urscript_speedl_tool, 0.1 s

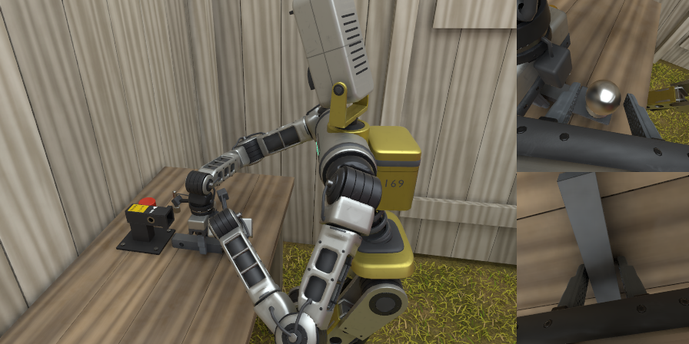R -173 714 899, 0 100 -1, 21 1 98, 42. L -82 648 875, 4 65 76, 100 0 -5, 63. Base. Camera 729, -1 47 88, 100 3 0

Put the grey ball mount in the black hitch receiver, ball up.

speedl(in_tool([0.004, 0.003, -0.004, 0.00, 0.00, 0.00]), a=5) # right
rq_move(160) # right
speedl(in_tool([-0.002, 0.003, 0.015, 0.00, 0.00, 0.00]), a=5) # left
rq_move(108) # left
set_base([0.000, 0.000, 0.00])
